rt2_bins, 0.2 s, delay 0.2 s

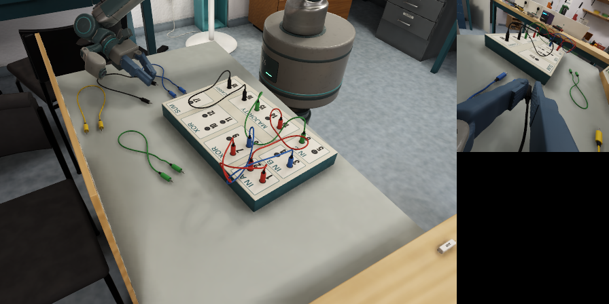R 640 129 823, -52 77 -38, 80 59 10, 10. Base. Camera 759 1055 1402, -28 -66 -70, -93 36 3

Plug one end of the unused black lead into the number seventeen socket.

0 126 130 145 92 106 129 254 128 128 128
